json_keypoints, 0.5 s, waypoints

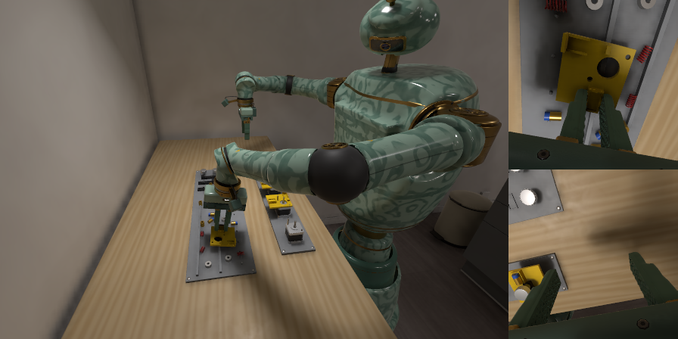R 430 -374 146, -1 0 -100, 0 -100 0, 78. L 564 86 34, 16 0 -99, 99 -5 16, 16. Base. Camera 567 620 495, -16 -87 -47, -99 17 1
{"right": {"points": [430.5, -373.9, 266.4, 429.6, -324.8, 146.5, 429.6, -422.7, 146.4]}, "left": {"points": [545.1, 86.4, 152.6, 581.6, 85.4, 36.9, 546.5, 87.1, 31.3]}, "base": [0.0, 0.0, 0.000]}

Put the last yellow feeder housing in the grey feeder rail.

{"right": {"points": [430.1, -374.0, 266.6, 429.4, -324.8, 146.7, 429.3, -422.8, 146.6]}, "left": {"points": [512.5, 91.7, 218.6, 538.7, 99.9, 101.0, 513.5, 91.7, 97.9]}, "base": [-0.1, 0.0, 0.000]}
